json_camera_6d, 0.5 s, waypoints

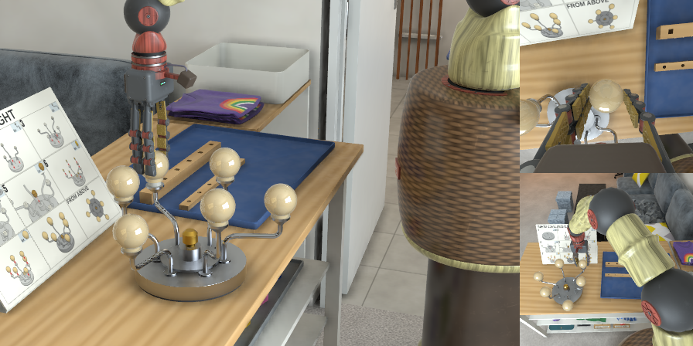R -200 -27 1636, 0 93 36, 41 -33 85, 55. Base. Camera 1602, 0 -93 -36
{"arm": {"position": [-0.200, -0.027, 1.636], "rotation": [-0.912, -0.147, 0.382, 0.409, -0.327, 0.852], "gripper": 0.055}, "base": [0.000, 0.000, 0.000]}

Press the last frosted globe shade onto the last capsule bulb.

{"arm": {"position": [-0.200, -0.024, 1.637], "rotation": [-0.922, 0.137, -0.363, -0.388, -0.330, 0.860], "gripper": 0.045}, "base": [0.000, 0.000, 0.000]}
